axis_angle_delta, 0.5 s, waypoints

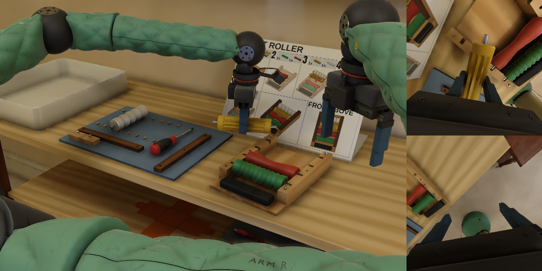R 603 -497 249, 1 0 -100, -48 -88 -1, 110. L 846 -154 104, -1 0 -100, -92 -39 0, 39. Base. Camera -125 -674 611, 75 50 -44, 56 -83 0

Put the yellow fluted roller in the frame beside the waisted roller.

right position: 0.0 0.0 0.0
left position: 0.2 -10.3 -1.0; rotation: 0.00 -0.01 -1.00 25.1; gripper: 0.1
base: 0.0 0.0 0.0
